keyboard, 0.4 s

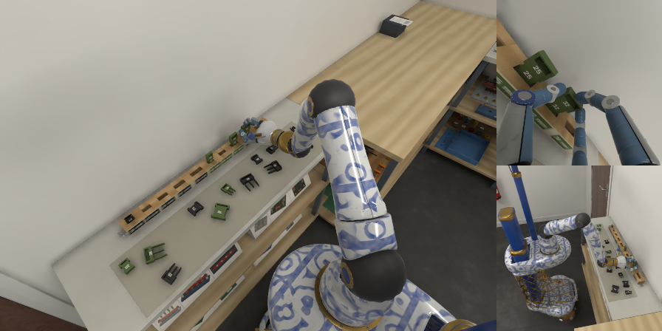R -22 701 787, -70 21 68, 50 -54 68, 27, tips 0 -32 146, 2 1 142, -25 17 147. Base. Camera 793, -2 77 64, 100 2 0

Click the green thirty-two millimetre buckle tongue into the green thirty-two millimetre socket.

> r1 x15 thumb 0 2 0 index 1 1 0
